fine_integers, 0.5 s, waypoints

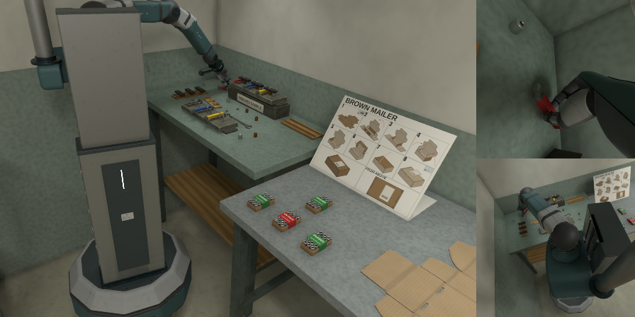R 429 -657 873, -20 -39 -90, 86 -52 4, 2, tips 15 35 125, 17 60 125, 6 44 70. Base. Camera -1368 93 1536, 79 -36 -50, -40 -92 4
42877,-65666,87312,24794,13859,-5397,185,1538,3514,12467,1652,6047,12543,638,4352,6965,0,0,0

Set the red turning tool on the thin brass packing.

44417,-58279,91223,23586,14593,-5454,0,1712,5215,11893,1851,4426,11959,651,4354,6535,0,0,0
